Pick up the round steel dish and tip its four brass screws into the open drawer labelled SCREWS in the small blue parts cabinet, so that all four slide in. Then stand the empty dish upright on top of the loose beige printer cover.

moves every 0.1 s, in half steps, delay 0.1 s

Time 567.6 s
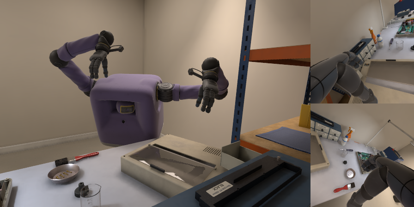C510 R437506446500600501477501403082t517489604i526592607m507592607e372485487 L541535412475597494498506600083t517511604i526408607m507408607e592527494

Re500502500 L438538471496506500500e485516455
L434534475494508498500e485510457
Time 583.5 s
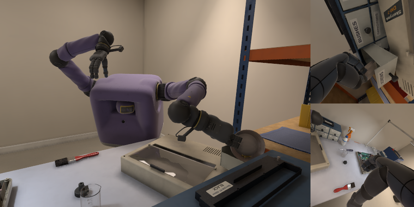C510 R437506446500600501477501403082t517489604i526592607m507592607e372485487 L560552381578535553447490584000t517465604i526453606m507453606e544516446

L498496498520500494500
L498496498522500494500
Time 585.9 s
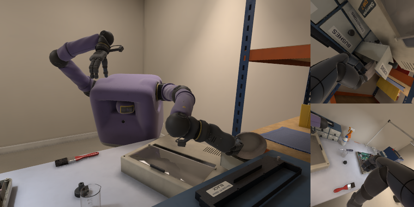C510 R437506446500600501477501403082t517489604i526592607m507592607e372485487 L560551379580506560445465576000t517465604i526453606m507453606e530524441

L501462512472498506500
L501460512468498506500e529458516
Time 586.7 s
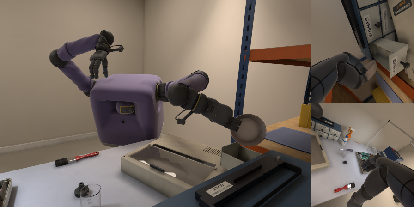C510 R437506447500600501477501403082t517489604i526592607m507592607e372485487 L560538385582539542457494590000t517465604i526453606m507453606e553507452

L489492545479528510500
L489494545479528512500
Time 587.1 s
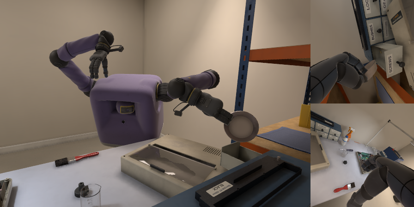C510 R437506447500600501477501403082t517489604i526592607m507592607e372485487 L558538393585551516477507597000t517465604i526453606m507453606e569508463

L491502543481528513500
L493504541481526515500
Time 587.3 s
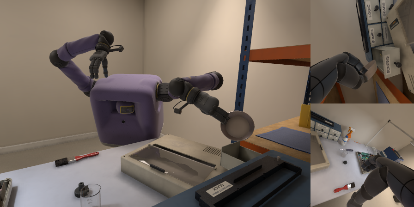C510 R437506446500600501477501403082t517489604i526592607m507592607e372485487 L557538397583556503487513598000t517465604i526453606m507453606e575511469

L493504541483526517500
L493506541483528517500
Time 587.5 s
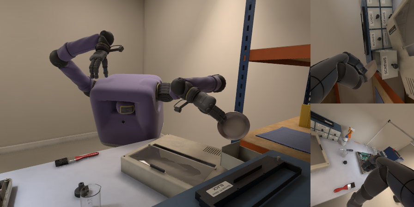C510 R437506446500600501477501403082t517489604i526592607m507592607e372485487 L557539400579561492496519598000t517465604i526453606m507453606e581515475

L495506538485528517500
L497506536485528519500
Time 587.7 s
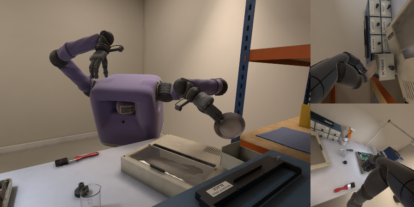C510 R437506447500600501477501403082t517489604i526592607m507592607e372485487 L556541404573565480505524597000t517465604i526453606m507453606e586521482

L497508536485528519500
L497510538488528521500
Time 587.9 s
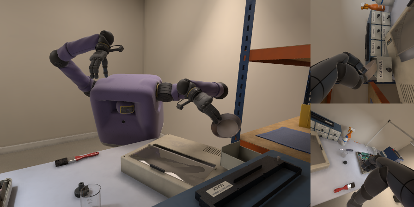C510 R437506446500600501477501403082t517489604i526592607m507592607e372485487 L556542407566569469513530594000t517465604i526453606m507453606e590528490

L497510536488528521500
L495510535490528521500
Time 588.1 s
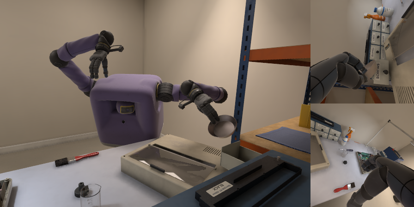C510 R437506447500600501477501403082t517489604i526592607m507592607e372485487 L556544411557572459521535591000t517465604i526453606m507453606e593535499

L495512535490528523500m500521486
L496512532492528523500
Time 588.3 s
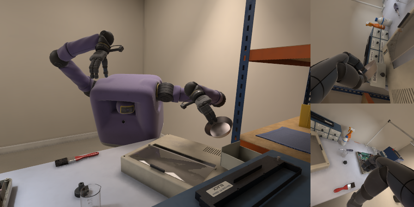C510 R437506446500600501477501403082t517489604i526592607m507592607e372485487 L555545414546574451527540587000t517465604i526453606m507453606e594542507

L498514532494528523500
L496516532494528525500
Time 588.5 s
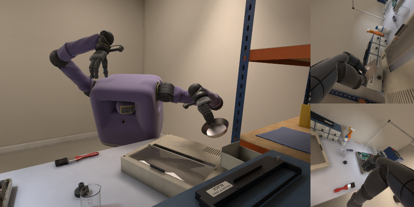C510 R437506446500600501477501403082t517489604i526592607m507592607e372485487 L555548417534577446533544583000t517465604i526453606m507453606e593549516

L496516532494528525500
L496518530496528524500
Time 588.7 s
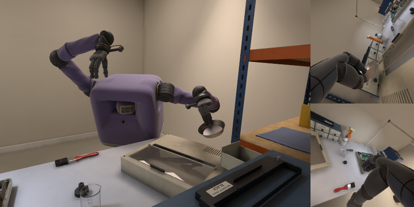C510 R437506446500600501477501403082t517489604i526592607m507592607e372485487 L554550420521578441537549579000t517465604i526453606m507453606e592554524

L496520530498528524500
L496520530498528524500e486514551
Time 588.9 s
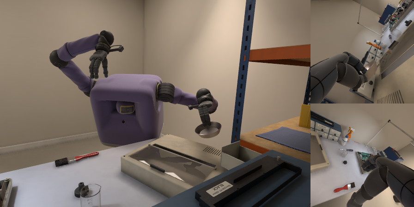C510 R437506446500600501477501403082t517489604i526592607m507592607e372485487 L553553423507579440541553574000t517465604i526453606m507453606e590556531

L498522528500526524500e487510541
L496526528500528524500
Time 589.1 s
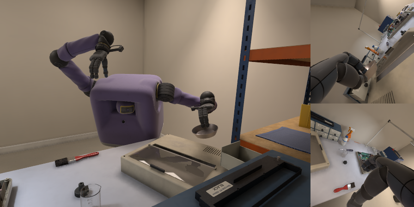C510 R437506446500600501477501403082t517489604i526592607m507592607e372485487 L553556426495580440543556570000t517465604i526453606m507453606e589557536

L496530528502528524500
L496532528504528522500
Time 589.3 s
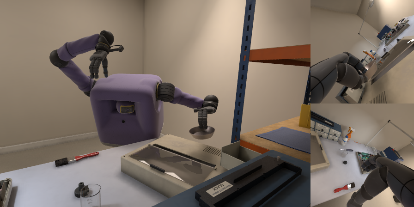C510 R437506447500600501477501403082t517489604i526592607m507592607e372485487 L552560429481579442545560566000t517465604i526453606m507453606e587558539

L492536527504528522500
L490540525504526520500
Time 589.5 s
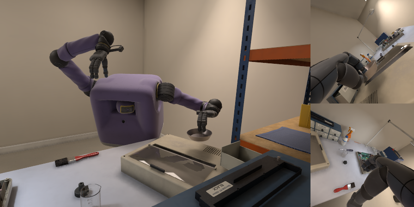C510 R437506446500600501477501403082t517489604i526592607m507592607e372485487 L552564432469578446547562563000t517465605i526453606m507453606e585563540

L488546525503516512500e487520509
L488548523e491502519
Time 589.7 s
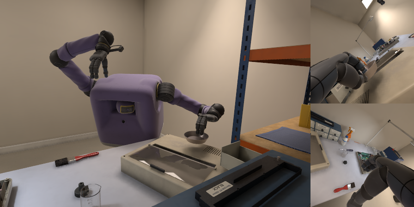C510 R438506446500600501477501403082t517489604i526592607m507592607e372485487 L550569434462577449548564560000t517465604i526453606m507453606e583566541

L491538515e495500512
L494526506e500496506
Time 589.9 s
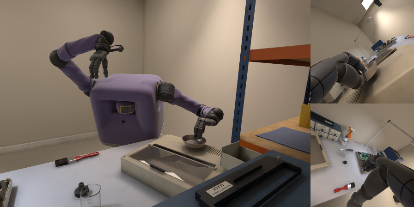C510 R437505447500600501477501403082t517489604i526592607m507592607e372485487 L549574436461577449548564560000t517465604i526453606m507453606e582566544

L498512502500500500500e504494498
Le502498498
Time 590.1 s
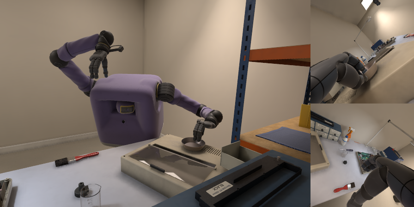C510 R437506446500600501477501403082t517489604i526592607m507592607e372485487 L549576436461577450548564560000t517465604i526453606m507453606e582565544

hold
hold
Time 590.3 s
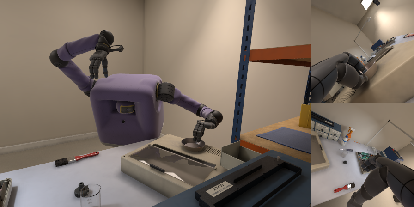C510 R437505447500600501477501403082t517489604i526592607m507592607e372485487 L549576436461577450548564560000t517465604i526453606m507453606e582566544

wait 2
L498496500
L500496498
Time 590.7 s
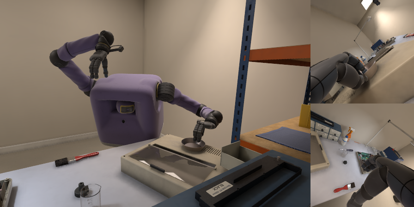C510 R437506446500600501477501403082t517489604i526592607m507592607e372485487 L549576436461577450548563560000t517465604i526453606m507453606e582566544

hold
hold
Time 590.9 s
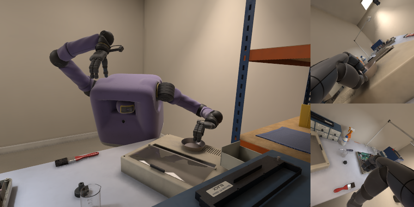C510 R437506446500600501477501403082t517489604i526592607m507592607e372485487 L549576436461577450548563560000t517465604i526453606m507453606e582566543

hold
L498494502t503479490i500516491m500512494
L498492502t500501500i500500501m500501500
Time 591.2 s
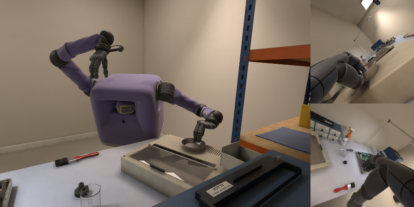C510 R437506446500600501477501403082t517489604i526592607m507592607e372485487 L549576435461577450548563560000t517465605i526453606m507453606e582565543

Lt500502500i500498500m500498500
Lt500503500i500496500m500496500
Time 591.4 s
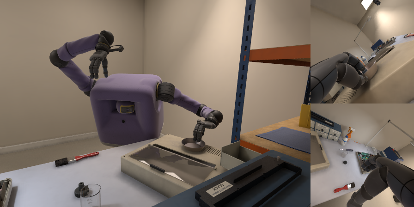C510 R437506446500600501477501403082t517489604i526592607m507592607e372485487 L549576435461577450548563560000t517468605i526452607m507452607e583565543

L500494504t500509500i500490499m500490499
L502490506t500522500i500479499m500480499
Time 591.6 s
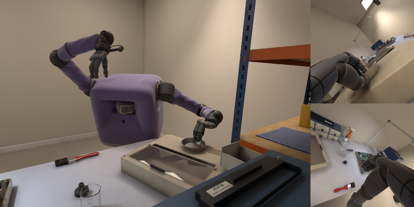C510 R437506446500600501477501403082t517489604i526592607m507592607e372485487 L549575436461577450548564560007t516470605i526448607m507448607e583565543

L505476512i500484500m500484500
L509462517502500500500t500512500
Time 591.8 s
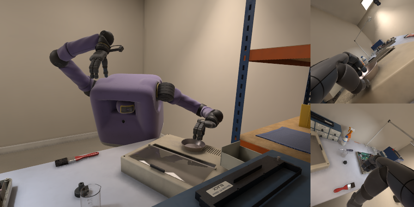C510 R437506446500600501477501403082t517489604i526592607m507592607e372485487 L550573436461577450548564560034t516485605i526435607m507435607e583565544

L512442521506500496500t500503500
L514428521510500493500
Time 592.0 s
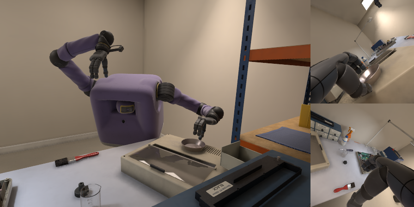C510 R437506446500600501477501403082t517489604i526592607m507592607e372485487 L552568438462579451549562562040t516488605i526433607m507433607e584561545

L511420517510502493500
L509420515510502493500
